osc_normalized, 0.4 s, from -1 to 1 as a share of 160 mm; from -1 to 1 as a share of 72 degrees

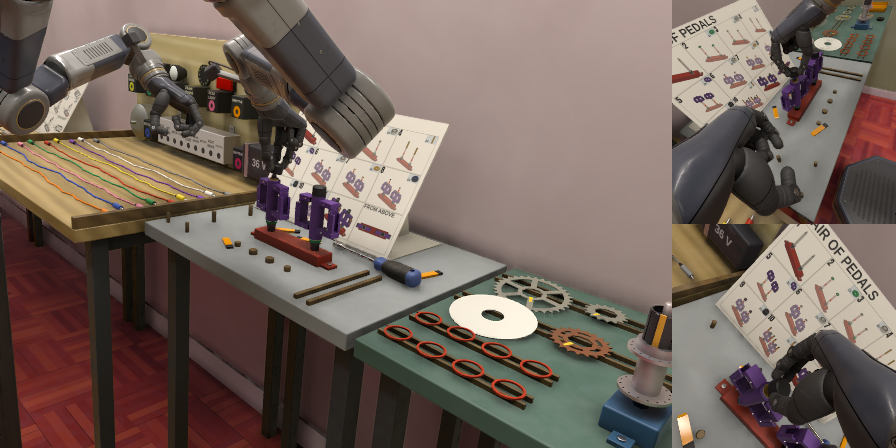R 466 56 163, 2 -1 -100, 97 26 1, 16, tips 15 29 124, 24 57 125, 6 64 125, -10 42 56, -22 42 51. L 369 264 180, -33 -34 -88, -72 69 0, 14, tips 18 -27 106, 17 -67 108, 6 -44 74, -10 -40 66, -21 -39 60. Base. Camera -260 -757 390, 72 63 -30, 68 -73 9

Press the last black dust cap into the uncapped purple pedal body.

[-0.008, 0.016, 0.066, -0.032, -0.043, 0.001, 0.97, 0.000, 0.000, 0.000, 0.000, 0.000, 0.000, 0.000, 0.000, 0.000, 0.000, 0.000, 0.000, 0.000, 0.000, 0.000, 0.000, 0.002, -0.001, 0.000, 0.000, 0.000, 0.72, 0.000, 0.000, 0.000, 0.000, 0.000, 0.000, 0.000, 0.000, 0.000, 0.000, 0.000, 0.000, 0.000, 0.000, 0.000, 0.000, 0.000, 0.000]
